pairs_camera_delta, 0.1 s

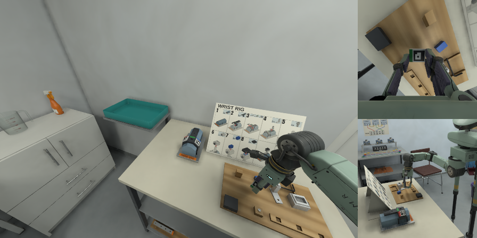R 317 262 469, -1 78 62, 80 -36 48, 37. Base. Camera 1358, 0 -85 -53

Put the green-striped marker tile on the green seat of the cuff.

position x=-25 y=-27 z=+16 rotation rx=+3.0 ry=+15.1 rz=+6.0 grip=-37 | base forward=+0 left=+0 turn_left=+0.0
